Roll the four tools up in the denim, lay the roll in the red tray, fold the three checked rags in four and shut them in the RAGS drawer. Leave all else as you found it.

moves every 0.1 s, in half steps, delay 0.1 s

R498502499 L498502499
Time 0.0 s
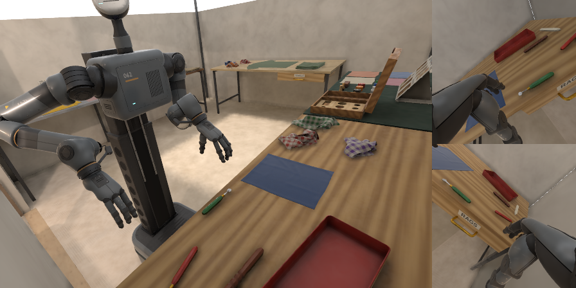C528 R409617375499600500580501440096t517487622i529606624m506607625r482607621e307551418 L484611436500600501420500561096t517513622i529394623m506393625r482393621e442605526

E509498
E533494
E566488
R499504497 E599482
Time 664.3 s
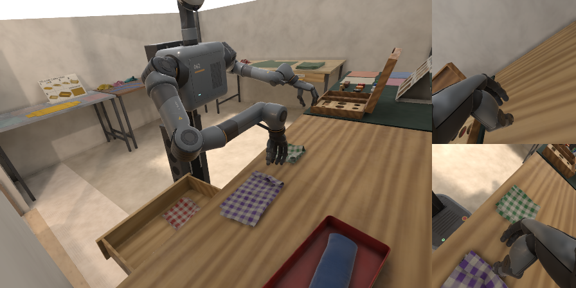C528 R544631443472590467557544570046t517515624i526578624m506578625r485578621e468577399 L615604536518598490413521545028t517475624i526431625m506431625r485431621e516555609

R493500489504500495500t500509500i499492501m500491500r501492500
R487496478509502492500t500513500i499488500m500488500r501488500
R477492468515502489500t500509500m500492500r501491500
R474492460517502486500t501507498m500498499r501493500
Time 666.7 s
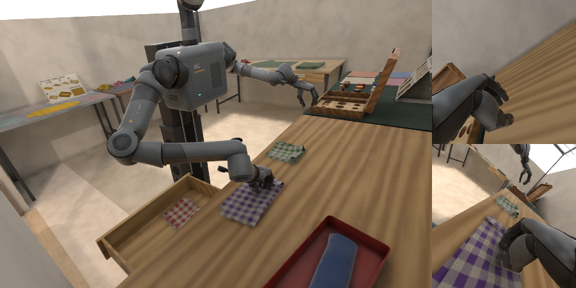C528 R525640414510599512565484574016t517531624i525563625m506563625r486564621e422573394 L615604536518598490413521545028t517475624i526431625m506431625r485431621e516555609

R502506501t500498500i500502500m500502500r500502500
R503506503499500502500t500491500i501507500m500507500r499507500
R503504505497500503500t500484499i501513500m500513500r499511500
R505504507t500476499i502516500m500516500r499515500
R503504505499500502500t500471498i502517500m500517500r498517500
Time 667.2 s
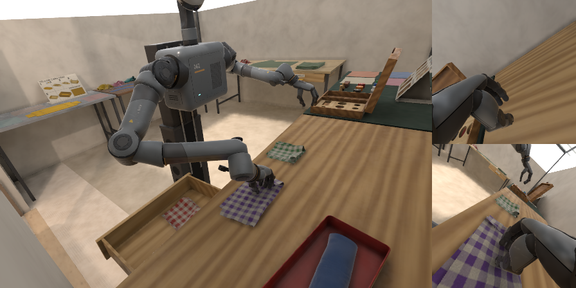C528 R526640414509599511565486574028t517525623i526570625m506570625r485570621e423573393 L615604536518598490413521545028t517475624i526431625m506431625r485431621e516555609

R502506504497500503500t500468497i502517500m500517500r499517500
R502508504t500467495i502517500m500517500r498517500
R503508503499500502500t501471493i502516500m500518500r498518500
R503506503499500502500t501480493i501511499m500513500
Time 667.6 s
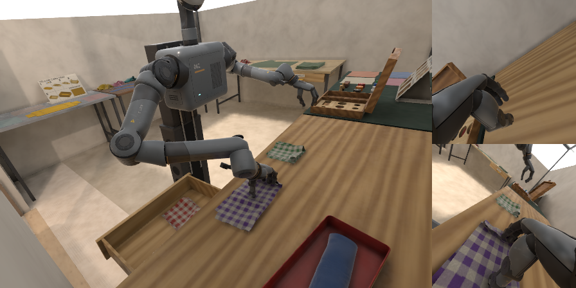C528 R527640415507599509565488575086t517490621i528592625m506592625r483592621e424574393 L615604537518598490413521545028t517475624i526431625m506431625r485431621e515555609

R503502505i501506499r499507500
R505500507497500500500t500506503
R505500507t499514506
R503502505t499514506
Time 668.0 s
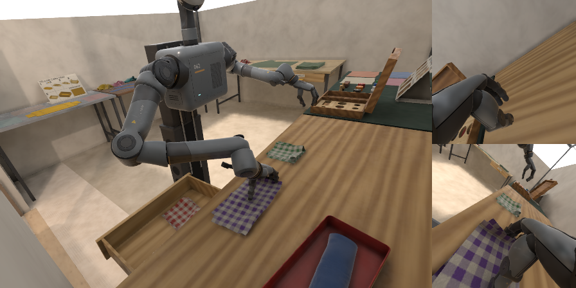C528 R527641416506599508566490575096t518474616i529604624m506605625r482605621e425574393 L615604536518598490413521545028t517475624i526431625m506431625r485431621e516555609

R505502504t499512504i500498501m500499500r500496500
R505502504t500512504i500495501m500498500r500495500
R503502505t500515504i500493502m500496500
R503504505499500502500i500494501m500494500r501494500
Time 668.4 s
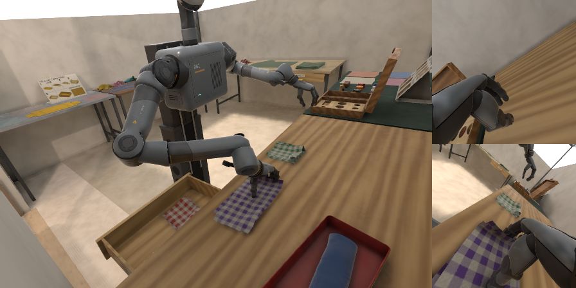C528 R528640417506600507566490575096t517489622i529601625m506604625r483601621e426574393 L615604536518598490413521545028t517475624i526431625m506431625r485431621e516555609

R503504505t500506502i500499500m500496500
R503504505t500501500i500503499r500496500
R503504505t500499500
R505504504t500499500i501506498m500501500
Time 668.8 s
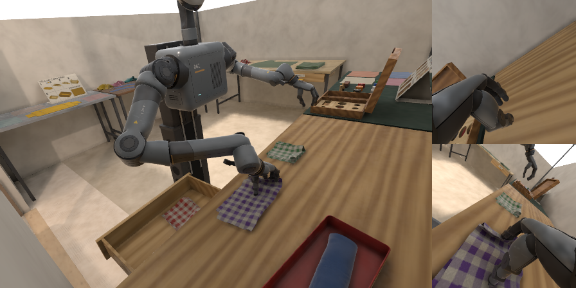C528 R529640418506600506566492575083t516496625i528592627m506599625r483596621e427575393 L615604536518598490413521545028t517475624i526431625m506431625r485431621e516555609

R505504504t501499500
R505504504500500500500i501506498
R503502505t501500500
R503502505
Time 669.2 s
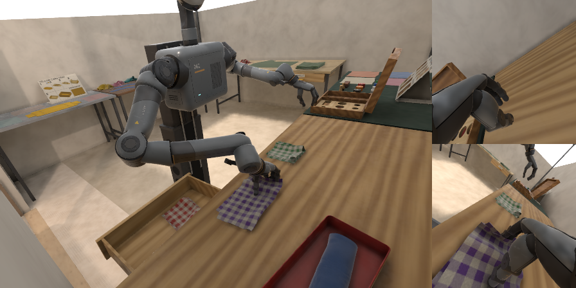C528 R530640419505600506566492575087t517493624i528594627m506599625r483595621e428575394 L615604536518598490413521545028t517475624i526431625m506431625r485431621e516555609

R503504505500500500500
R505502504
R505502504r500499500
R503504505
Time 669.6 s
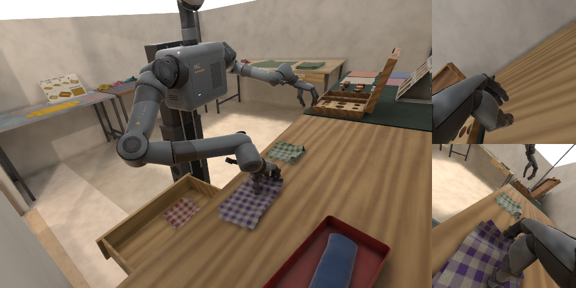C528 R531640420505600506566492575088t517493624i528595627m506599625r483595621e428576394 L615604536518598490413521545028t517475624i526431625m506431625r485431621e516555609

R503502505499500502500
R503502505t499500500
R505502504
R503502503
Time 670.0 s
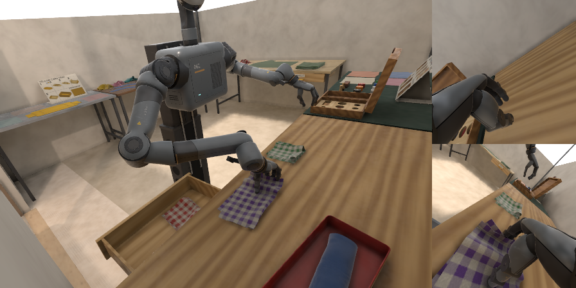C528 R532640421504600505566493575088t517493624i528595627m506599625r483594621e429576394 L615604536518598490413521545028t517475624i526431625m506431625r485431621e516555609

hold
hold
hold
hold
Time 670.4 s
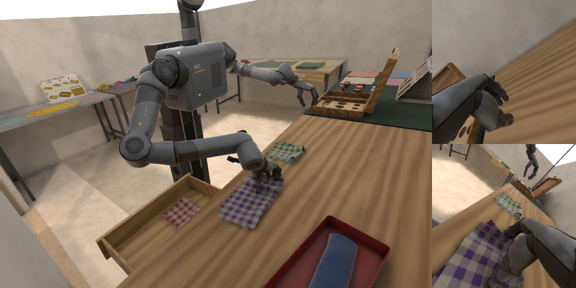C528 R532640421504600505566493575088t516493624i528595627m506599625r483594621e430576394 L615604536518598490413521545028t517475624i526431625m506431625r485431621e516555609

Ri501507498
R503498503r500501500
R505494504m500501500r500503500
R506486505r499506500
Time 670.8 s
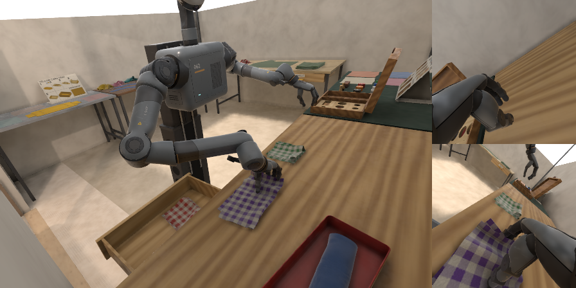C528 R532640422504600505566493575090t516493624i528598626m506599625r483595621e430576394 L615604536518598490413521545028t517475624i526431625m506431625r485431621e516555609

R505480504t500499500m500501500
R500474500
R495470496
R492468491499498502500
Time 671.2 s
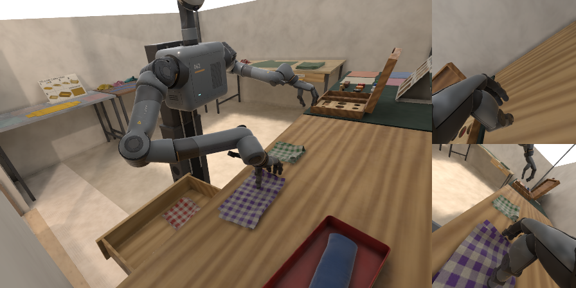C528 R533635422505600505566493575091t516492623i528599626m506600625r483600621e430575393 L615604536518598490413521545028t517475624i526431625m506431625r485431621e516555609

R489470485497496503500
R487480481
R482492477499498502500
R479498472499496502500e488478490
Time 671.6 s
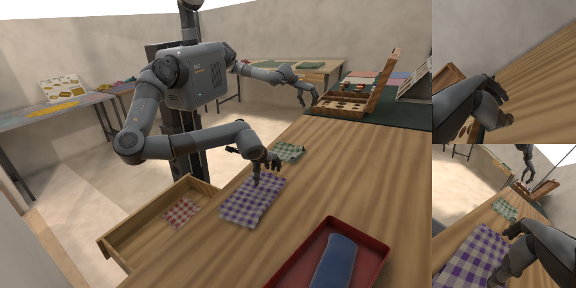C528 R530629419503600504564495576091t516492623i528599626m506600625r483600621e428571391 L615604536518598490413521545028t517475624i526431625m506431625r485431621e516555609

R475500468497496503500
R471500463497496503500
R470502461497496503500
R473502464499496502500
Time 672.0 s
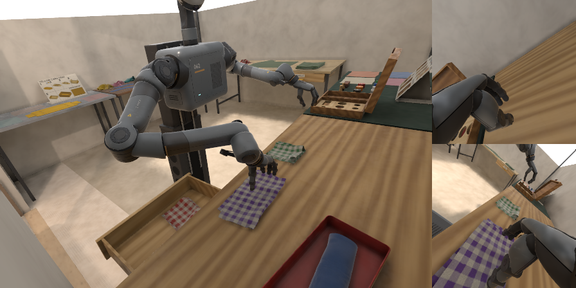C528 R526628413502600503562497578091t516492623i528599626m506600625r483600621e425567389 L615604536518598490413521545028t517475624i526431625m506431625r485431621e516555609

R481502473499496502500
R492502485
R497502495
hold
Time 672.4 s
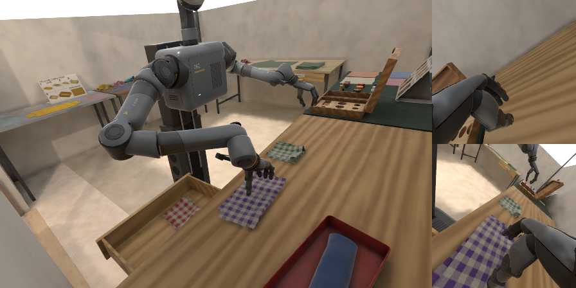C528 R521628407501600502561498580091t516492623i528599626m506600625r483600621e422564388 L615604536518598490413521545028t517475624i526431625m506431625r485431621e516555609

hold
R497510503t501503500i500501499m500498500r500498500
R496520505t501509500i500495499m500492500r501493500
R495528503t500510500i499492499m500490500r501490500
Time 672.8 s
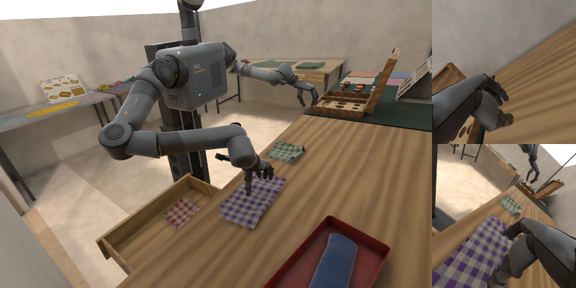C528 R521629407500600502560498580088t517494624i528598626m506599625r483599621e422564388 L615604536518598490413521545028t517475624i526431625m506431625r485431621e516555609

R493532505t500504500m500496500r500496500
R493530505t500503500i500500499m500497500r500496500
R495528506t500502500m500499500
R497524503t500507500i500499500
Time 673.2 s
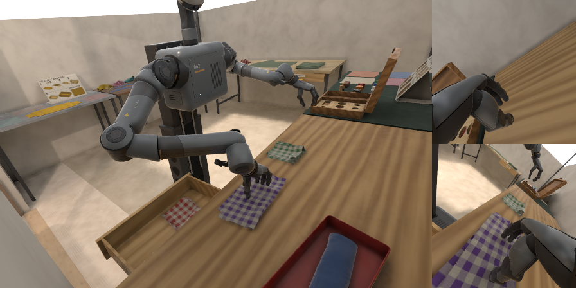C528 R519635408500600502561498580073t517502624i528592625m506592625r483591621e421566390 L615604536518598490413521545028t517475624i526431625m506431625r485431621e516555609

R499522502t500501500i500499500
R497518500t500505500i500496500m500498499
R499518502t500498500i500499500m500499500
R500514500
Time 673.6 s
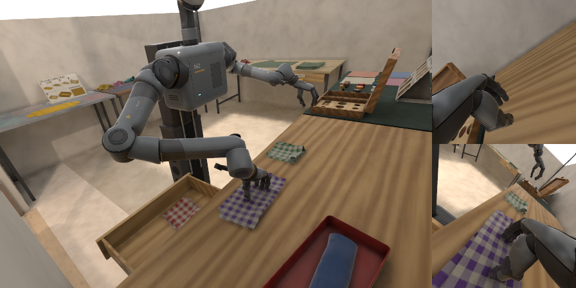C528 R519639408500600502560498580069t517505624i528590625m506591625r484590621e422568391 L615604536518598490413521545028t517475624i526431625m506431625r485431621e516555609

R500512500
R500510500
hold
hold
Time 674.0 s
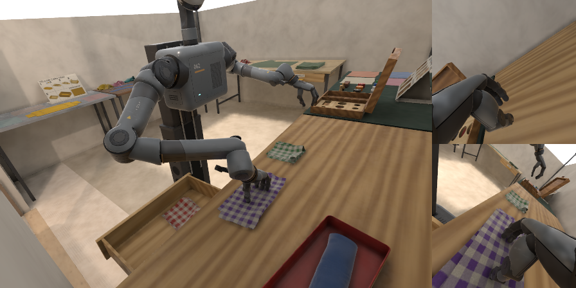C528 R519641408501600501560499580070t517504624i527590625m506590625r484590621e422569391 L615604537518598490413521545028t517475624i526431625m506431625r485431621e516555609

R498506499
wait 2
Rt500505500i500495500m500495500r500495500
Rt500511500i499489500m500489500r501490500
Rt500512500i499489500m500488500r501489500
Rt500512500i499489500m500488500r501488500
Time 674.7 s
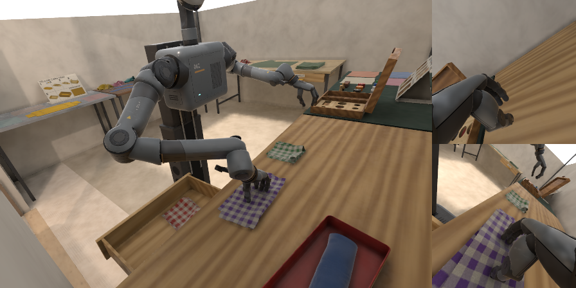C528 R519641408500600501560499580058t517508624i527582625m506583625r484583621e422569391 L615604536518598490413521545028t517475624i526431625m506431625r485431621e516555609

Rt500511500i500495500m500494500r501493500
Rt500510500i499495500m500494500r500495500
Rt501501500m500498500r501494500
Rt501504499i500494499m500496499r501493500
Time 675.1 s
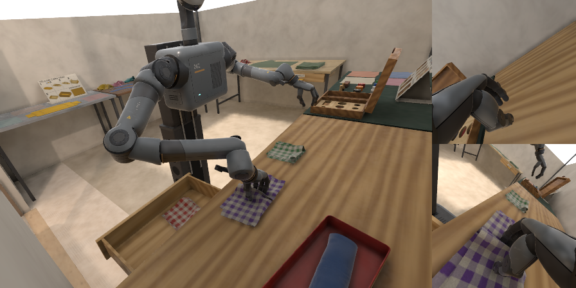C528 R519641408500600501560499580040t516517624i526574625m506574625r485574621e422569391 L615604536518598490413521545028t517475624i526431625m506431625r485431621e516555609

Rt501508499i499492499m500495499r501493500
Rt501509499
Rt501508499i500495499m500496499r500497500
Rt501507499i500496499m500496499r500496500
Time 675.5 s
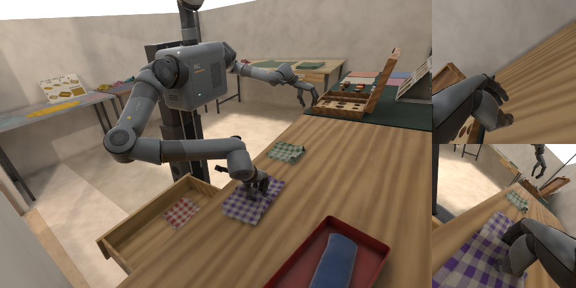C528 R519641408500600501560499580028t517523623i525566624m506569624r486566621e422569391 L615604536518598490413521545028t517475624i526431625m506431625r485431621e516555609

Rt500503500i500498500m500497500
Rt500500501r500497499
Rr500498500
Rm500498500r500497500
hold
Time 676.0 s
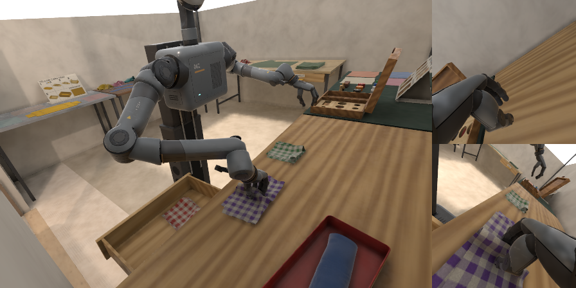C528 R519641408501600501560499580022t517526623i525564624m506565624r486561621e422569391 L615604537518598490413521545028t517475624i526431625m506431625r485431621e516555609

Rt500499500r500498500
Ri500499500r500498500
hold
Ri500499501m500499501
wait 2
Ri500499500m500499500r500499500
Rm500498500
Rt500500501r500499500
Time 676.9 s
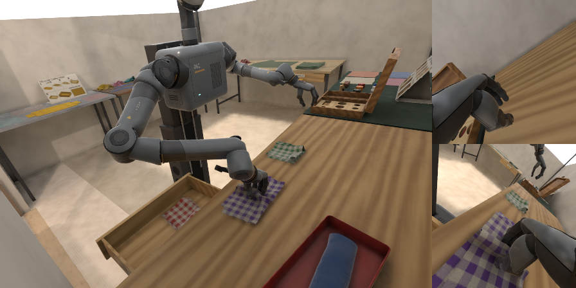C528 R519641408501600501560498580020t517526623i525562625m506563625r487557621e422569391 L615604537518598490413521545028t517475624i526431625m506431625r485431621e516555609

Rr500499500
Rt500501500i500499500r500499500
Ri500498500m500499500r500498500
Rt500507499i500495499m500497499
Rt501515496i499491497m500495498
Rt502524492i499487495m500493497
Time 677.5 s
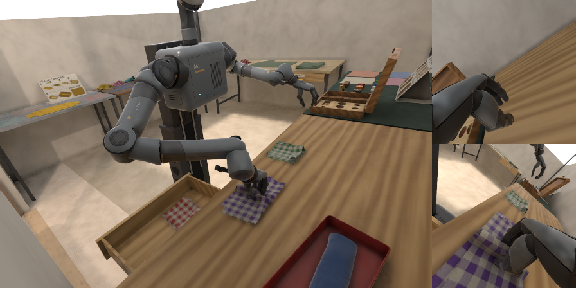C528 R519641408501600501560499580017t517527623i525560624m506561625r487555621e422569391 L615604536518598490413521545028t517475624i526431625m506431625r485431621e516555609

Rt502522492i499488495m500493497r500499500
Rt502516494i499490496
R498502499m500495498r500498500
Rt502516494i499489496m500494498r500498500
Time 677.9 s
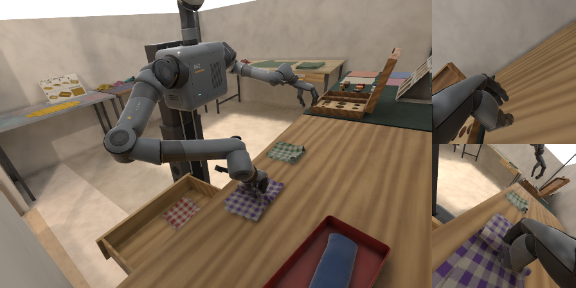C528 R519641408501600502560498580001t517538621i524555623m506556623r487555621e422569391 L615604536518598490413521545028t517475624i526431625m506431625r485431621e516555609

Ri499488496r500498500
Rt502517493m500493498r500498500
Ri499487495
Rt502518493m500493498r500498499
Ri499487495
Rt502519493m500493497r500498500
Ri499486495m500493497
R498504499t503520492m500492497r500498500
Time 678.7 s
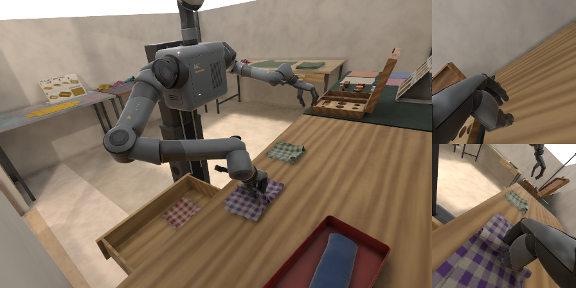C528 R519641408501600502560498580000t517538622i524555624m506555624r487551621e422569391 L615604536518598490413521545028t517475624i526431625m506431625r485431621e516555609

R498502499i499486494
R498498499t503521492i499485494m500492497r500498500
R500490500
R500478500m500492496
R500468500t503522491i499484494m500491496r500499499
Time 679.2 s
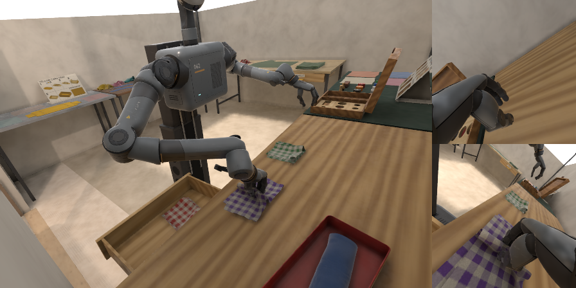C528 R519640408500600502561498580000t517538622i524554624m506554624r487549621e421568391 L615604536518598490413521545028t517475624i526431625m506431625r485431621e516555609

R500464500
R500462500499500502500
R500458500t503524490i499484493m500491496
R500452500
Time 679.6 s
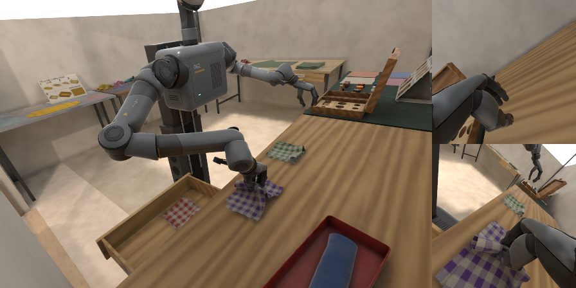C528 R519632408500600501561499580000t517537623i524553625m506553625r487548621e420565389 L615604536518598490413521545028t517475624i526431625m506431625r485431621e516555609

R500448500499500502500
R497444500
R497444500499500502500
R496446499496500502500
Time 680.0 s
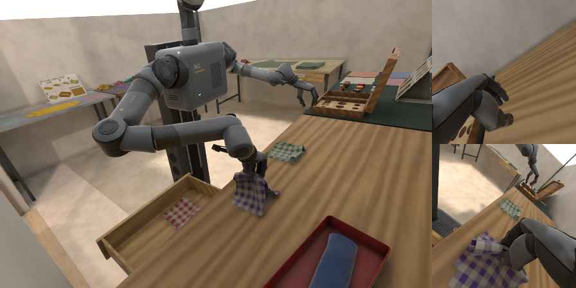C528 R519620408499600500561500580000t517537623i524553625m506553625r487548621e419560387 L615604536518598490413521545028t517475624i526431625m506431625r485431621e516555609

R491450498
R487452497497500503500
R481452492496502505500
R478456489496502505500
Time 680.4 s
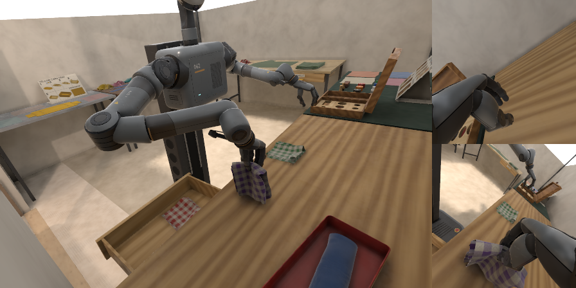C528 R517609408498600497561503579000t517537623i524553625m506553625r487548621e417554386 L615604536518598490413521545028t517475624i526431625m506431625r485431621e516555609

R479466490497502503500e484462497
R485478493e488470498
R493490496499500502500
hold
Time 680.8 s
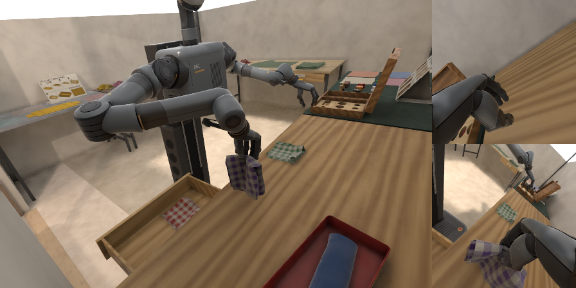C528 R513600405496600495562506578000t517537623i524553625m506553625r487548621e414546385 L615604536518598490413521545028t517475624i526431625m506431625r485431621e516555609

hold
hold
hold
hold
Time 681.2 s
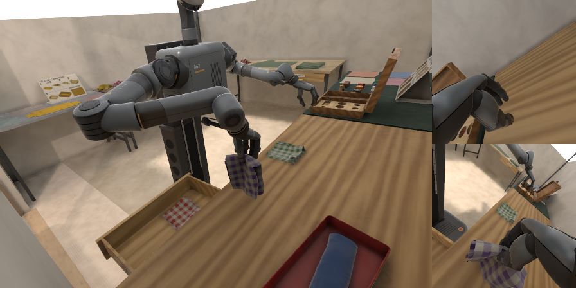C528 R512600405496600495562507578000t517537623i524553625m506553625r487548621e414545385 L615604536518598490413521545028t517475624i526431625m506431625r485431621e516555609

hold
hold
hold
hold
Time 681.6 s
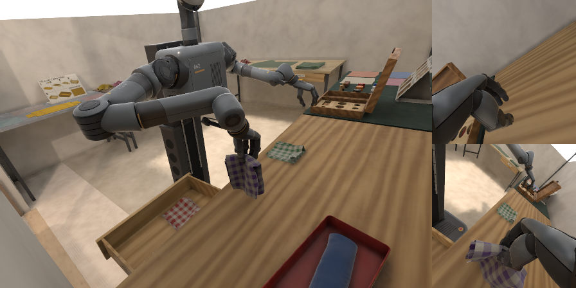C528 R512600405496600495562507578000t517537623i524553625m506553625r487548621e414545385 L615604536518598490413521545028t517475624i526431625m506431625r485431621e516555609

hold
hold
hold
hold
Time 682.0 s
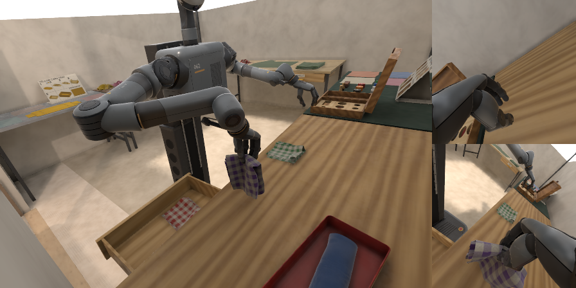C528 R512600405496600495562507578000t517537623i524553625m506553625r487548621e414545385 L615604536518598490413521545028t517475624i526431625m506431625r485431621e516555609

hold
hold
hold
hold
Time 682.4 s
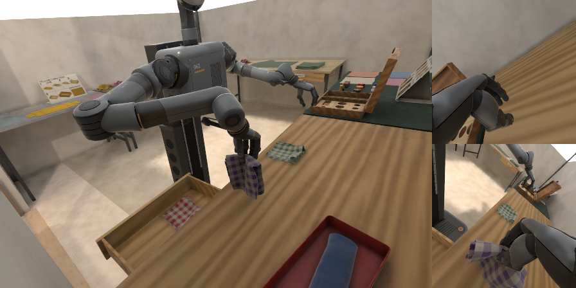C528 R512600405496600495562507578000t517537623i524553625m506553625r487548621e414546385 L615604536518598490413521545028t517475624i526431625m506431625r485431621e516555609

hold
R484502491
R464502480499500502500
R442502469
R427502459497502503500
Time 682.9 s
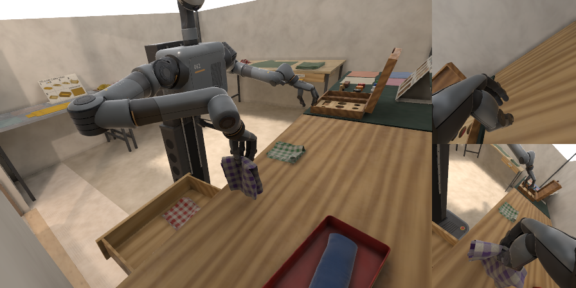C528 R509600403495600494562507578000t517537623i524553625m506553625r487548621e410542386 L615604536518598490413521545028t517475624i526431625m506431625r485431621e516555609

R424502460
R430502465497500503500e474382528
R441506474e519338527
R447504476e541342529
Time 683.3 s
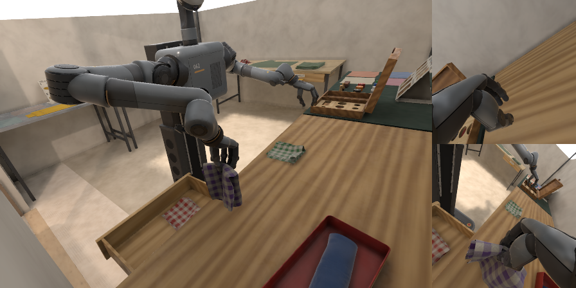C528 R492600394494600493562509578000t517537623i524553625m506553625r487548621e401522392 L615604536518598490413521545028t517475624i526431625m506431625r485431621e516555609

R449502473497500503500
R442498469497502503500
R428504471497502503500
R425502468497500503500
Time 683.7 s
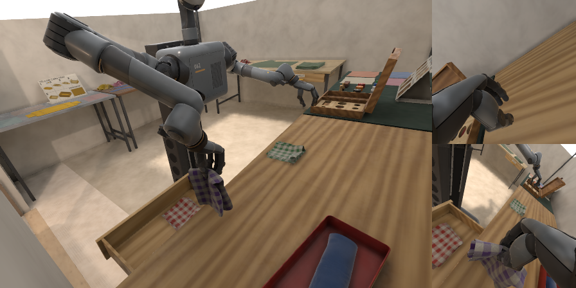C528 R480600389493599491563512577000t517537623i524553625m506553625r487548621e408496398 L615604537518598490413521545028t517475624i526431625m506431625r485431621e516555609

R425500471497500503500e494470529
R428502473497500503500e485482527
R430502475497500503500e479490524
R428504476496500505500e478494523
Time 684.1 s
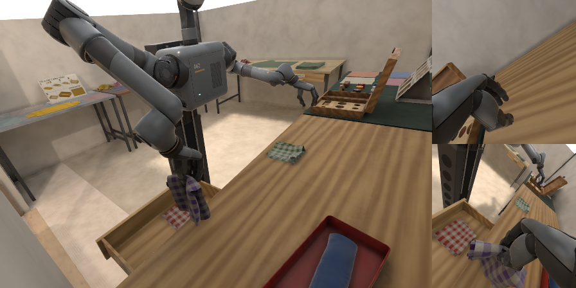C528 R464600382491599489563514577000t517537623i524553625m506553625r487548621e407488405 L615604536518598490413521545028t517475624i526431625m506431625r485431621e516555609

R427504478496500505500e478496523
R425506481496500505500e479498524
R423510482496500505500e478500523
R420514483496500505500e479502519
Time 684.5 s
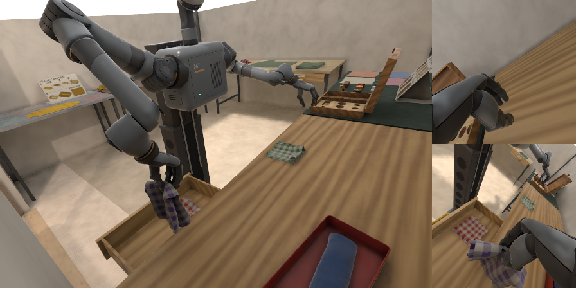C528 R449600378490599487563517576000t517537623i524553625m506553625r487548621e402487410 L615604536518598490413521545028t517475624i526431625m506431625r485431621e516555609

R419516484496500505500e487500515
R422520487496500505500
R427520488496500505500
R432522490496500505500
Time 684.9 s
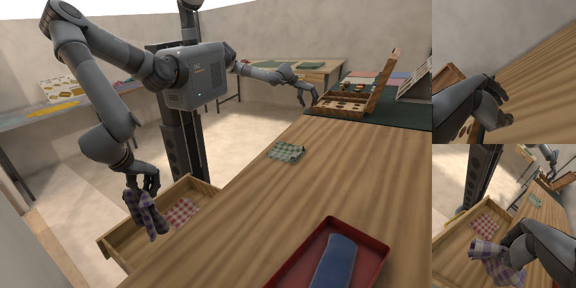C528 R430604374487598484562521575000t517537623i524553625m506553625r487548621e399487414 L615604536518598490413521545028t517475624i526431625m506431625r485431621e516555609

R440524491
R451524493497500503500
R461524493
R471524494
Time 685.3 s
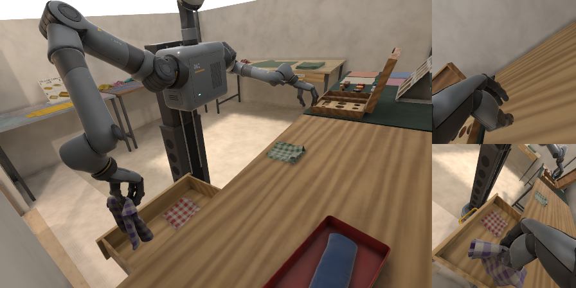C528 R419608373485597482562523575000t517537623i524553625m506553625r487548621e399488413 L615604536518598490413521545028t517475624i526431625m506431625r485431621e516555609

R480526496
R484528497
R487530497
R487534497
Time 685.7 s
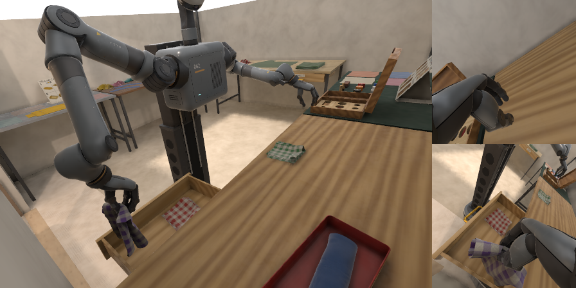C528 R413614372485597482562524575000t517537623i524553625m506553625r487548621e398491410 L615604536518598490413521545028t517475624i526431625m506431625r485431621e516555609

R488536498
R490538497
R491540498
R493542499
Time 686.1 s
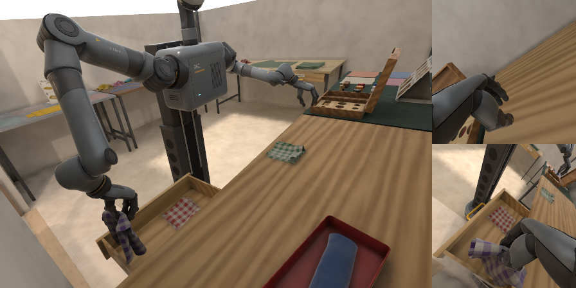C528 R411622371485597482562524575000t517537623i524553625m506553625r487548621e398495406 L615604536518598490413521545028t517475624i526431625m506431625r485431621e516555609

R494542500
R497538500
R500530500
R500518500
